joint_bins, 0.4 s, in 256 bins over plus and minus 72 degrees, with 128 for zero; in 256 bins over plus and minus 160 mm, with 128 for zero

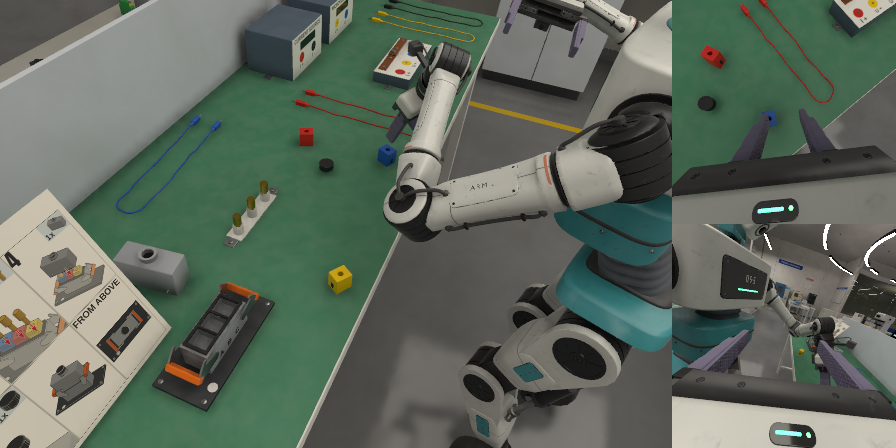R joints 31 55 -19 104 -33 87 -76, 341 -148 308, -33 94 -7, 93 33 14, 128. L joints 50 22 -53 109 -141 94 53, 514 41 87, 42 -21 -88, -19 -97 14, 56. Torso joints 369. Base. Camera 4 877 753, 45 -54 -71, -74 -67 4

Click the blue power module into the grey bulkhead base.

128 128 128 128 128 128 128 255 130 130 122 125 123 130 124 111 128 128 128 128
